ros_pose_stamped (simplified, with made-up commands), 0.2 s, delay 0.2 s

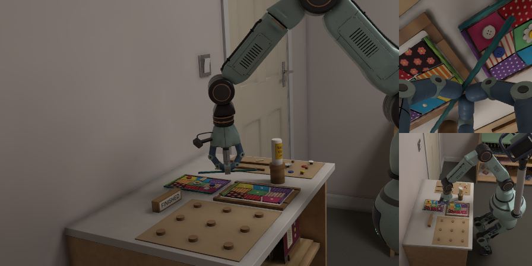R 450 54 861, 3 -13 -99, 34 -93 13, 4, tips 0 -13 133, 7 5 133, -7 5 133. Base. Camera 51 1199 1253, 38 -90 -22, -93 -37 -7
pose: {position: {x: 0.4500, y: 0.0542, z: 0.8610}, orientation: {x: 0.983, y: 0.171, z: 0.001, w: 0.068}}
gripper: {position: 0.0039}
thumb: {thumb_x: 0.0000, thumb_y: -0.0131, thumb_z: 0.1330}
index: {index_x: 0.0068, index_y: 0.0049, index_z: 0.1325}
middle: {middle_x: -0.0068, middle_y: 0.0049, middle_z: 0.1328}
base: {forward: 0.0000, left: 0.0000, turn_left: 0.000}

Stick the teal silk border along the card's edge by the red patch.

pose: {position: {x: 0.3830, y: 0.1177, z: 0.8539}, orientation: {x: 0.996, y: -0.015, z: -0.004, w: 0.085}}
gripper: {position: 0.0000}
thumb: {thumb_x: 0.0000, thumb_y: -0.0108, thumb_z: 0.1316}
index: {index_x: 0.0054, index_y: 0.0033, index_z: 0.1306}
middle: {middle_x: -0.0048, middle_y: 0.0029, middle_z: 0.1310}
base: {forward: 0.0000, left: 0.0002, turn_left: 0.000}
